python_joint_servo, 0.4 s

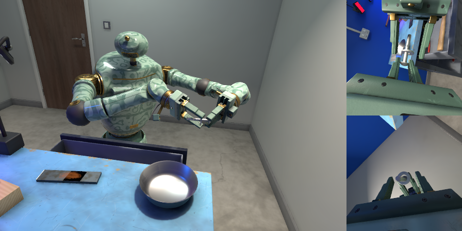R joints 109 26 -73 99 50 -74 20, 745 -35 999, 90 31 -29, -40 38 -83, 58. L joints 110 10 -61 36 -71 75 -164, 771 -13 1000, 17 -95 -25, -25 21 -95, 23. Torso joints 110. Camera 1178 -502 1313, -70 56 -43, 60 80 5
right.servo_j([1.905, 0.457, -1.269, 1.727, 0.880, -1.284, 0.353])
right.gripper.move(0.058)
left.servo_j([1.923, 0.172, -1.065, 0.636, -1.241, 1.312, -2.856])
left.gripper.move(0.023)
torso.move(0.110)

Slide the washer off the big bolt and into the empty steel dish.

right.servo_j([1.903, 0.454, -1.270, 1.721, 0.876, -1.279, 0.350])
left.servo_j([1.923, 0.172, -1.064, 0.637, -1.241, 1.311, -2.855])
left.gripper.move(0.000)
